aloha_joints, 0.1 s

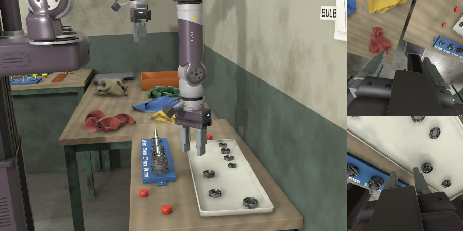R joints 8 71 4 105 -10 1 -34, 406 -240 64, 0 0 -100, 58 -81 0, 43. L joints 11 5 28 114 0 32 -11, 361 249 333, 0 0 -100, 0 -100 0, 94. Torso joints 923. Base. Camera 82 -1241 473, 25 93 -28, 96 -27 -4
[0.198, 0.087, 0.496, 1.996, -0.004, 0.556, -0.194, 1.00, 0.147, 1.232, 0.063, 1.840, -0.178, 0.010, -0.592, 0.45, 0.923, 0.000, 0.000, 0.000]

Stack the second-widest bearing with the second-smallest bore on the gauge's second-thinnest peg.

[0.197, 0.076, 0.518, 1.984, -0.006, 0.557, -0.193, 1.00, 0.260, 1.332, -0.016, 1.751, 0.001, 0.074, -0.882, 0.45, 0.924, 0.000, 0.000, 0.000]
